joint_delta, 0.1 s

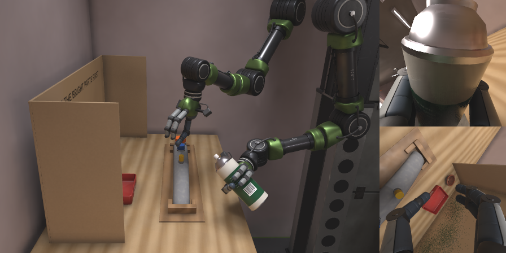R joints -44 37 74 -3 -109 -13, 570 262 212, 41 53 -74, 39 64 67, 49, tips 0 -34 145, 12 33 146, -12 33 147. L joints 7 -25 104 -76 -39 124, 403 452 158, 31 92 25, 65 -1 -76, 6, tips 0 12 142, 12 -11 143, -12 -11 144. Torso joints 732. Base. Camera 589 1213 609, -6 -93 -35, -100 6 4

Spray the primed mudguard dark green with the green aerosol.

R473521475413518281501t500500500i500500500m500500500 L500499504508499493494t500483492i500508498m500511496 B500500500
